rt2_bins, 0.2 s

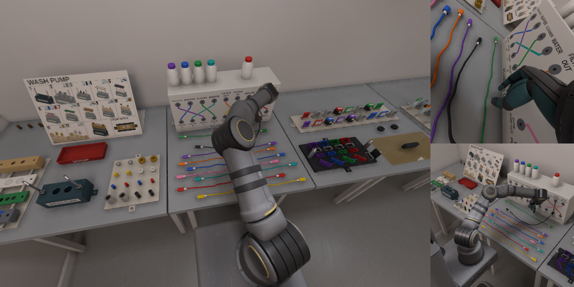R 579 -64 84, 1 -9 -100, 54 84 -7, 11, tips 13 23 104, 13 56 106, 5 36 62. Base. Head -10 51. Camera 15 145 675, 62 -11 -78, -17 -98 0

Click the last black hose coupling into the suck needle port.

0 123 145 126 149 143 96 221 128 128 128 128 128 128 128 128 128 128 128 128 128 128
